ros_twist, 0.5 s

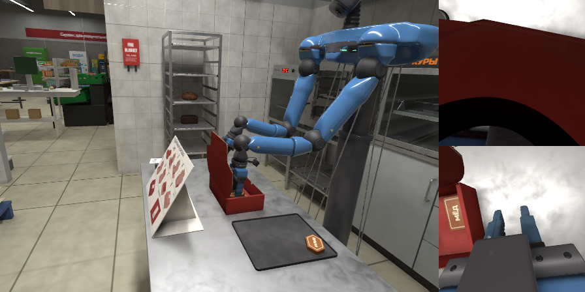R 598 -154 921, 49 2 -87, 3 -100 0, 28. L 613 147 874, 7 0 -100, 3 -100 1, 57. Base. Camera 975 1094 1398, -27 -92 -30, -96 27 4

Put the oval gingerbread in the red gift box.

right_twist: {linear: {x: 0.000, y: 0.000, z: 0.000}, angular: {x: 0.00, y: 0.00, z: 0.00}}
right_gripper: {position: 0.028}
left_twist: {linear: {x: 0.008, y: 0.000, z: -0.054}, angular: {x: 0.00, y: 0.00, z: 0.00}}
left_gripper: {position: 0.052}
cmd_vel: {linear: {x: 0.000, y: 0.000}, angular: {z: 0.000}}
